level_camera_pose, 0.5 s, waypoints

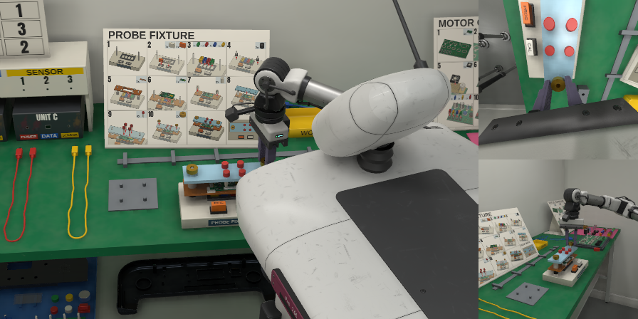R 95 1085 1463, -1 100 0, -37 0 93, 26. Camera 1205, 2 60 80, 100 -3 0
R524771616499600500463500593026

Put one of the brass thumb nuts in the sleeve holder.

R523765616499600500463500593024
